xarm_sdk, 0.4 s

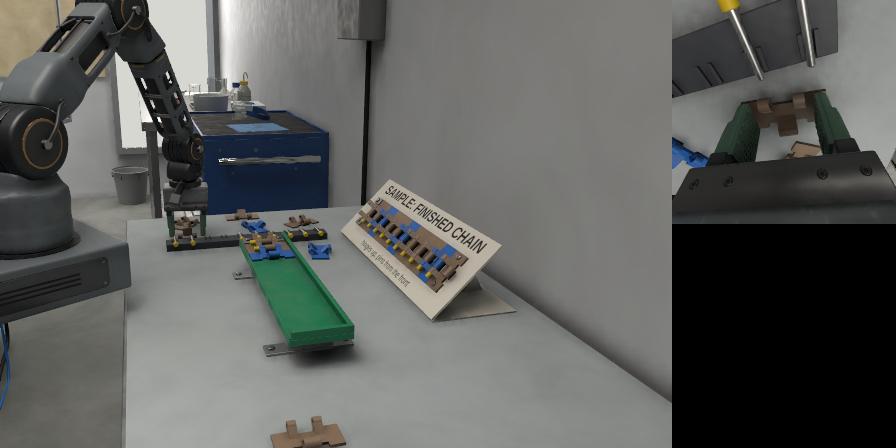R 464 161 22, 0 0 -100, -83 56 0, 57. Base. Camera -300 -1019 459, 70 65 -29, 69 -72 2
arm.set_servo_cartesian([463.6, 161.5, 22.3, 179.8, 0.0, -124.4])
arm.set_gripper_position(517)
base.move(0.0, 0.0, 0.0)

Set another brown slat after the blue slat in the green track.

arm.set_servo_cartesian([463.5, 161.6, 18.7, 179.9, 0.0, -124.4])
arm.set_gripper_position(287)
